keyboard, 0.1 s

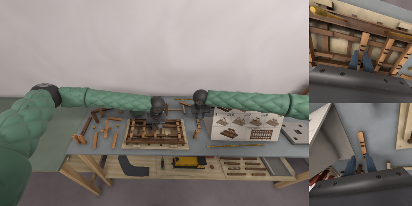R 312 646 544, 25 96 13, -97 25 7, 28. L 4 652 455, -4 100 0, -100 -4 1, 15. Base. Head 1 43. Camera 1593, 0 69 73, 100 0 0

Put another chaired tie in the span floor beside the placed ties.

L> f2 x15
